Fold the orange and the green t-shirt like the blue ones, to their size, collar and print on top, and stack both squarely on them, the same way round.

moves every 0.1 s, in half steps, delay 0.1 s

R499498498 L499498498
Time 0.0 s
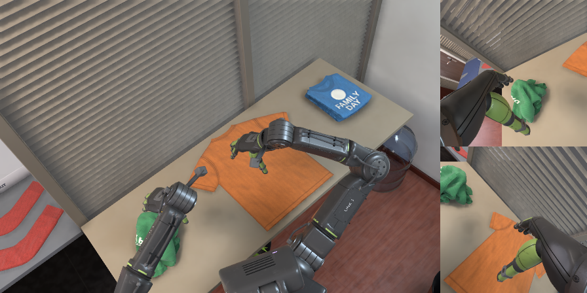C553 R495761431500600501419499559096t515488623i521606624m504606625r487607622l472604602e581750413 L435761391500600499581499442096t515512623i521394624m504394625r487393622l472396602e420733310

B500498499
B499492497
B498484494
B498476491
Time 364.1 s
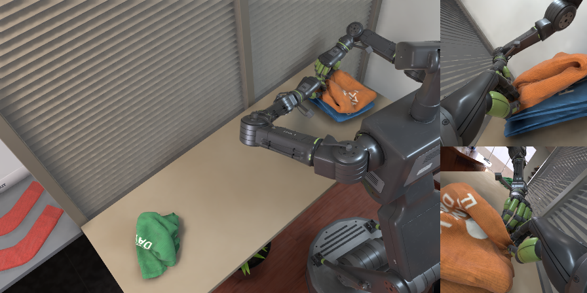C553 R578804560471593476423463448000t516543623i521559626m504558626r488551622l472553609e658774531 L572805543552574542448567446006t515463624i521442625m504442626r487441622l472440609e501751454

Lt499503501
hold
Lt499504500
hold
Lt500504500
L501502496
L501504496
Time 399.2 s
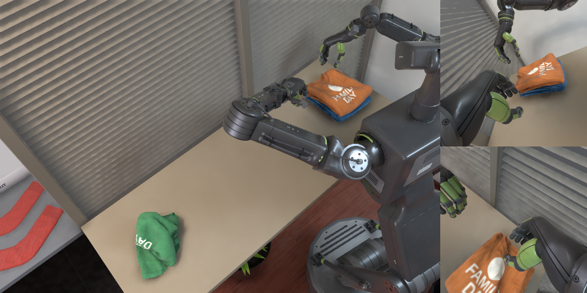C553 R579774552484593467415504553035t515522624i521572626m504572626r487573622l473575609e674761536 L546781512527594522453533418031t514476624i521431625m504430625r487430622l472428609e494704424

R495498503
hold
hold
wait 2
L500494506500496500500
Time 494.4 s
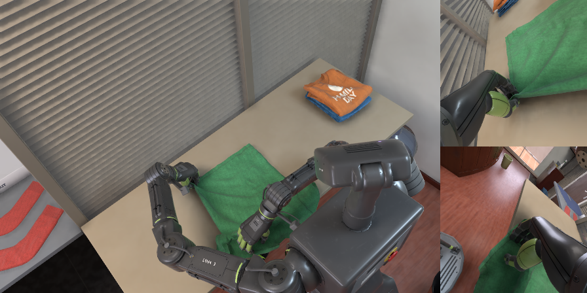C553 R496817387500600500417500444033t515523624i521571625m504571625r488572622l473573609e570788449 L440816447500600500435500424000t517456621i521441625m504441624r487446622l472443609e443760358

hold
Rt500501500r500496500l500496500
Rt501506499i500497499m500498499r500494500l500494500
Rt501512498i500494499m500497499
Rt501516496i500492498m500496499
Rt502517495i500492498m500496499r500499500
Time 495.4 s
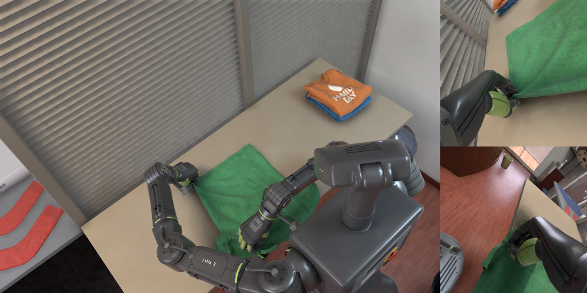C553 R496818387499600500417499444001t517545619i520559623m504564623r488564622l473566609e570789449 L440816447500600500435500424000t517456621i521441625m504441624r487446622l472443609e443760358

R502504501t499496503i500499501m500498501r500496500
Rt499494503i501501501m500499501l500497500
Rt499493503r500498500l500498500
Rr500498500l500498500
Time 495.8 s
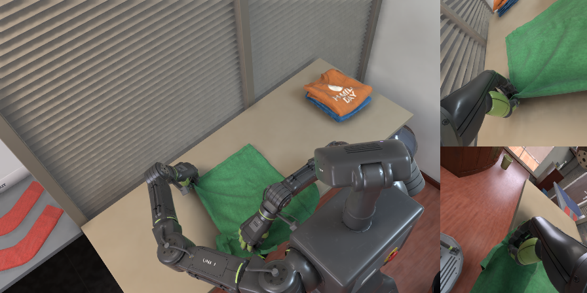C553 R495818387499600500417499444002t516542621i520558624m504561624r488560622l473562609e570789449 L440816446500600500435500424000t517456621i521441625m504441624r487446622l472443609e443760358

R506504502t499494501i500502501m500500501r500499500l499500500
Rt499493503i500501502m500499502r500502500l499502500
R504504501t500499501i500502501m500501501r500501500l499500500
R504504501t500507498i500499499m500499499r500499500l500499500
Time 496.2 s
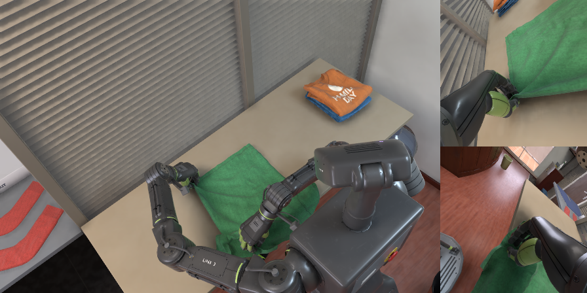C553 R495818387499600500417499444007t516538623i521559624m504561625r488559622l472561609e570789449 L440816447500600500435500424000t517456621i521441625m504441624r487446622l472443609e443760359

Rt501511497i500496499m500497499r500497500l500497500
R504502501t501510497i500496499
R504502501t502514494i500492497m501495499
Rt502516492i499490496m501495498r500499500l500499500
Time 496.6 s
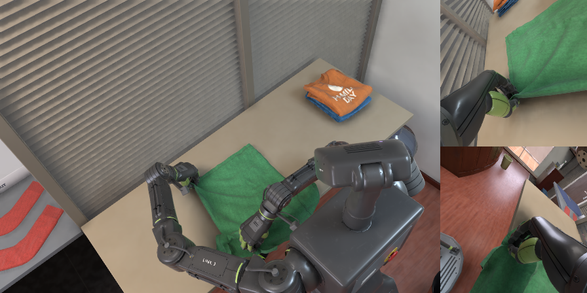C553 R495818387499600500417499444000t516545621i521558624m504560624r488557622l472559609e570788449 L440816447500600500435500424000t517456621i521441625m504441624r487446622l472443609e443760359

Rt502517492i499489496m500494498
hold
R504504501i499489496r500499500l500499500
R502504501t503513493i499488495m500497499r500498500l500498500
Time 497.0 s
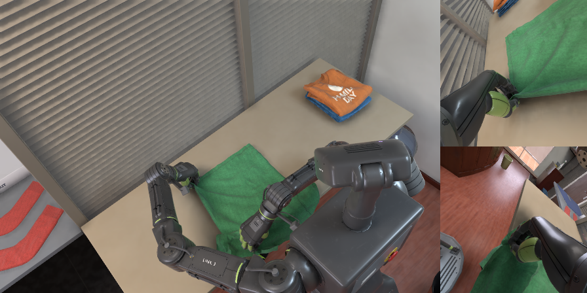C553 R496818387499600500417499444000t515552619i521557624m504556623r488556622l472558609e570789449 L440816447500600500435500424000t517456621i521441625m504441624r487446622l472443609e443760359

hold
hold
Rm501497499
Ri500488496
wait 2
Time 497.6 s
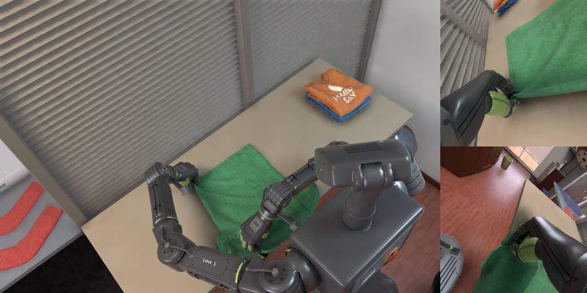C553 R496818387499600500417499444000t515552619i521557624m504555623r488555622l472557609e570789449 L440816447500600500435500424000t517456621i521441625m504441624r487446622l472443609e443760359

R504502499t503513493i499487495
R504498499r500499500l500499500
R505492497
R507486496t503514493
R508484494
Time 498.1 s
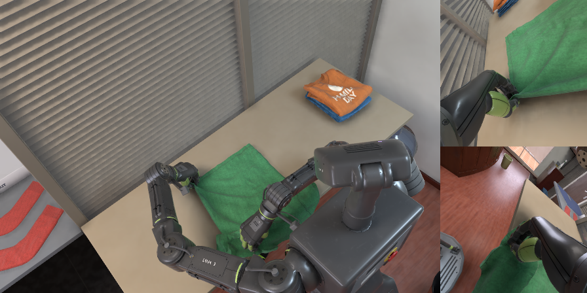C553 R496817387500600500417500444000t515552619i522557624m504555623r488554622l472556609e570788449 L440816447500600500435500424000t517456621i521441625m504441624r487446622l472443609e443760358

R509486492m500496499
R512490489
R509492490t500492506i499498501m500498502r500495500l500495500
R506496493
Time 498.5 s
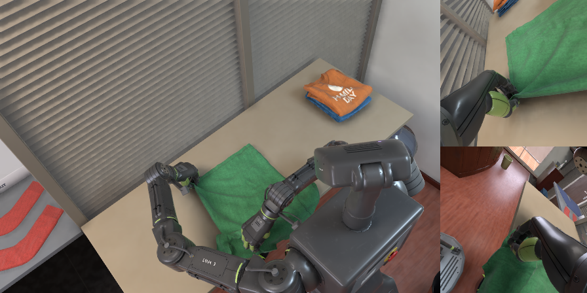C553 R497815385499600500417500444000t515552619i522557625m504555624r488554622l472556609e569788449 L440816447500600500435500424000t517456621i521441625m504441624r487446622l472443609e443760358

Rt500495504i499495500m500496501r500494500l500494500
Rt500497500i500493499m500498499r500501500l500501500
R502498501t501509496i500492497m500497498
Rt501503498i500495498m500497499
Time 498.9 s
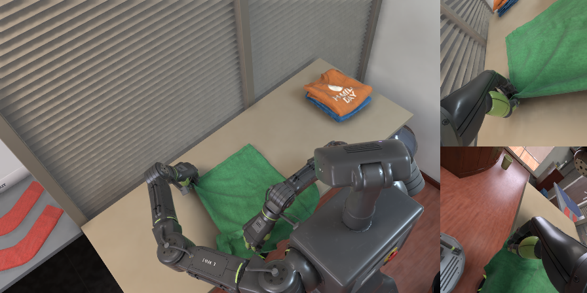C553 R498814384500600500417500444000t515545625i521555626m504552626r488548622l472550609e569788449 L440816447500600500435500424000t517456621i521441625m504441624r487446622l472443609e443760358

Ri499496499
R502496499
R502492499
R502486501
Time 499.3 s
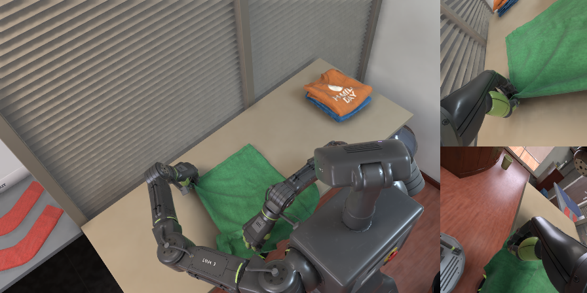C553 R498814384500600500417500444000t515544624i521554626m504551625r488551622l472553609e569788449 L440816447500600500435500424000t517456621i521441625m504441624r487446622l472443609e443760358

R502482501t501500500i500499499m500501500r500502500l500503500
R498478499t500492500i500505499m500507500r500507500l499507500
R496476499t500489500i500507499r500510500l500507500
R494476500m500509500l500507500
